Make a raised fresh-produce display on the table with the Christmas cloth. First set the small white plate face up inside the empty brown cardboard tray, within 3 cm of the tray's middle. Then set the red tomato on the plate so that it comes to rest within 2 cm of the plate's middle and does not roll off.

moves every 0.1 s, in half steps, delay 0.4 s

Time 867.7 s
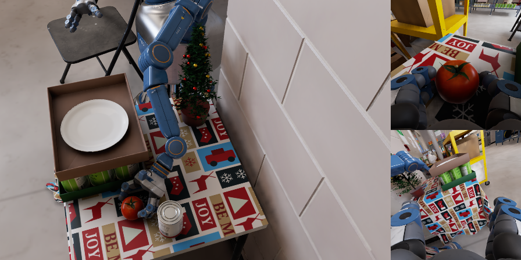C552 R391733573517518403409539491115t500428616i515570617m485570617e396652653 L462761377443541429422499563067t500548616i515460617m485458617e474705483

L502454500516500508500t500499500m500506499
L502450498516500508500t500499500i500506499
L500442500516500508500t500499500i500506499m501506499
L500434500516500508500t500499500i500507499
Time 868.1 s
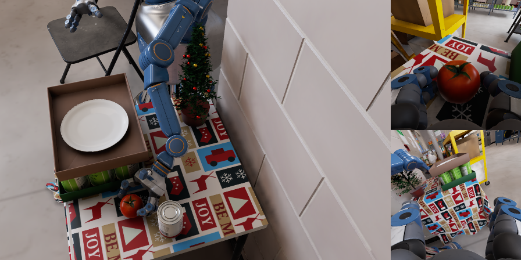C552 R391733573517518403409539491115t500428616i515570617m485570617e396652653 L462757377441544432422493563067t500550616i515462618m484460618e474703482

L496428498510500506500m501505500
L494424498504498504500t500499501m501505500e492464506
L492418500i500506500m501505500
L490414504496500498500i500501500m501506500
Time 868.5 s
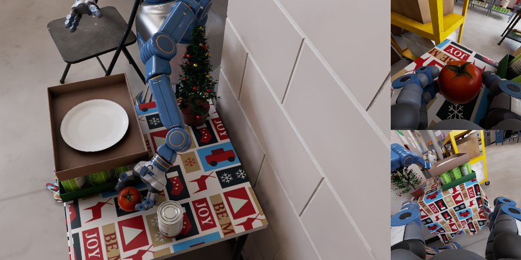C552 R391733573517518403409539491115t500428616i515570617m485570617e396652653 L462745377439548438423481561066t500552616i515465618m484462617e476695482

L488408512488500490500t500499500
L482410526484500482500t500499500m501506499e450434543
L473420548486500482500i500503499m501502499e435434557
L463436568492500486500t500496500i500505498m501504498
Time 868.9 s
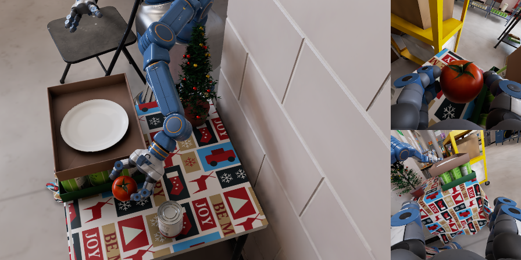C552 R391733573517518403409539491115t500428616i515570617m485570617e395652653 L461729377438549438423478560066t500555616i515467618m484464618e476686483

L457458582496500490500t500493501i500507498m501506498
L455474590496500494500t500491501i500507498m501508498e437444585
L451490595498500496500e441456587
L451498595498498496500e445466589
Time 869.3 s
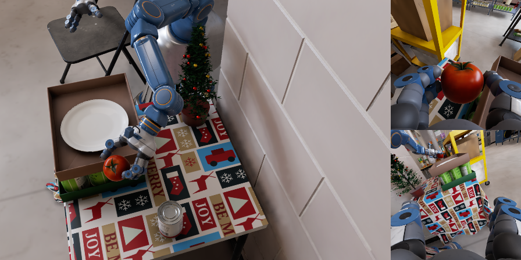C552 R391733573517518403409540491115t500428616i515570617m485570617e396652653 L456711385444549434421493561067t500556616i515468618m484465618e466672491

L451502595498498496500e449472591
L449506595t500493500e455478590
L451512591500498498500e461486588
L455518582e465496582
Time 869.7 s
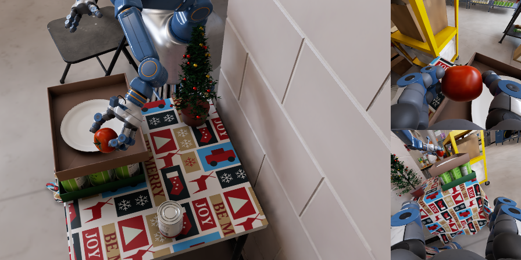C552 R391733573517518403409539491115t500428616i515570617m485570617e395652653 L446706404446550432421498561062t500553616i515473616m484465618e453659509

L465524566500498500500
L473528550500498500500t500493500m501509498
L482522532
L488512520
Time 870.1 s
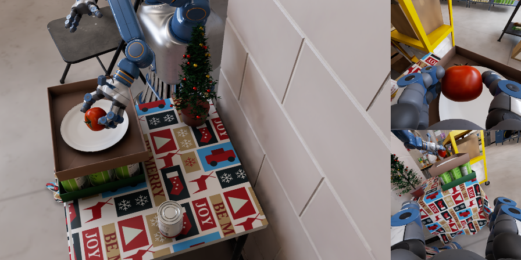C552 R391733573517518403409539491115t500428616i515570617m485570617e395652653 L435708424448550431420500560061t500553616i515473616m484465618e443654529

L494506510i500503499
L498502504
L500500502
hold
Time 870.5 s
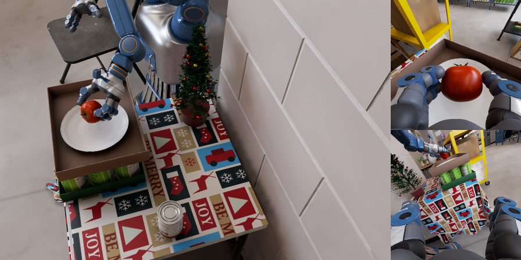C552 R391733573517518403409540491115t500428616i515570617m485570617e396652653 L430713434449550430419500559061t500553616i515473616m484465618e437656540

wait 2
L496506492498498502500
L490514482496498504500
L484524472492500506500
L482530466490500506500
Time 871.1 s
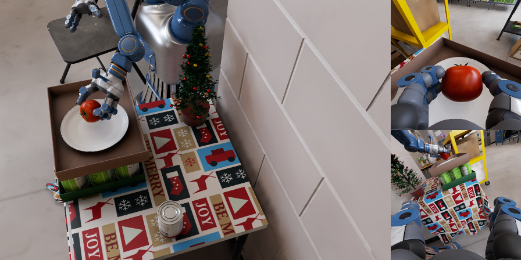C552 R391733573517518403409539491115t500428616i515570617m485570617e396652653 L429713435449550430419500559061t500553616i515473616m484465618e437656542

L486528474492500504500
L492522486496500504500
L496516496
L500514498
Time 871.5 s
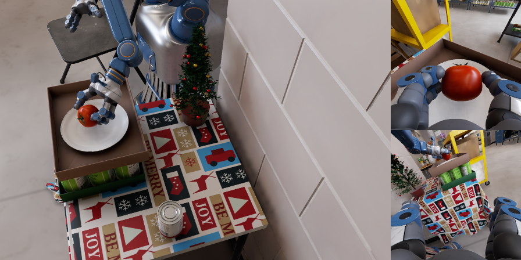C552 R391733573517518403409539491115t500428616i515570617m485570617e396652653 L426717430448545428419500559061t500553616i515473616m484465618e434663537

L500508498
L500504500
hold
hold
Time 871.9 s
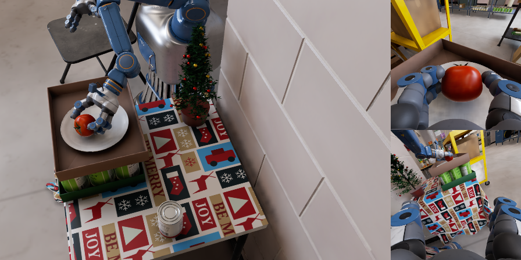C552 R391733573517518403409539491115t500428616i515570617m485570617e396652653 L424722428447542427419500558061t500553616i515473616m484465618e433667535

L504504506
L508506512t500494500i500502500m500507498
L510508516t500495500i499501500
L510510518
L512512518t500496500i499500500m500506498
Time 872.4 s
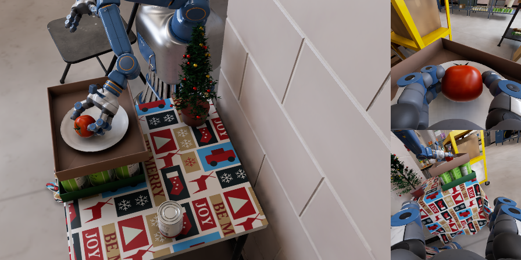C552 R391733573517518403409539491115t500428616i515570617m485570617e396652653 L424723427447542427419499558061t500553616i516474616m484466618e433668535

L512512520i499500501m500506499e492510512
L510514520e492510512
L510514518
L508514518i497500501
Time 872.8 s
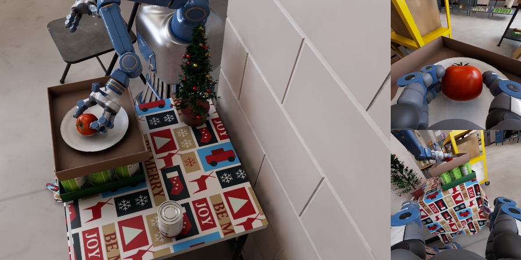C552 R391733573517518403409539491115t500428616i515570617m485570617e396652653 L426723430447542426419499558062t500554616i517474616m485465618e432668536

L506512514
L502510508
L500508504
hold
